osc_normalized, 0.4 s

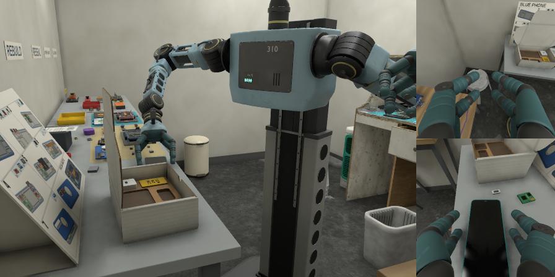R 376 -200 855, 40 66 -64, 85 -52 -1, 86, tips 19 -51 131, 19 51 131, -19 51 131, -19 -51 131. L 327 428 1095, 79 -22 -57, -27 -96 0, 20, tips 19 18 131, 19 -18 131, -19 -18 131, -19 18 131. Base. Camera 906 578 1166, -67 -69 -26, -72 70 0

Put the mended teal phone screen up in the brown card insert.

[0.002, 0.002, -0.003, 0.000, 0.000, 0.000, -0.34, 0.000, 0.054, 0.000, 0.000, -0.054, 0.001, 0.000, -0.057, 0.001, 0.000, 0.058, 0.000, 0.000, 0.000, 0.000, 0.000, 0.000, 0.000, 0.65, 0.000, 0.000, 0.000, 0.000, 0.000, 0.000, 0.000, 0.000, 0.000, 0.000, 0.000, 0.000, 0.000, 0.000, 0.000]
